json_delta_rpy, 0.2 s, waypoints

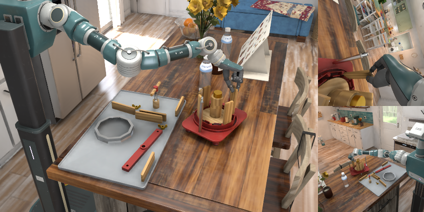R 206 -873 184, -32 -29 -90, 55 -84 7, 0, tips 15 36 124, 16 56 126, 7 44 63, -10 42 56, -22 42 51. Base. Camera -1012 -1026 904, 77 32 -56, 37 -93 -2

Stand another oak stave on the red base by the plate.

{"arm": {"position": {"x": -0.7, "y": -0.3, "z": -4.9}, "thumb": {"thumb_x": 1.6, "thumb_y": 12.1, "thumb_z": -3.9}, "index": {"index_x": 2.1, "index_y": -12.1, "index_z": -5.1}, "middle": {"middle_x": 0.0, "middle_y": 0.0, "middle_z": 0.6}, "ring": {"ring_x": -0.1, "ring_y": 0.2, "ring_z": -0.3}, "little": {"little_x": 0.3, "little_y": 0.0, "little_z": 0.0}}}
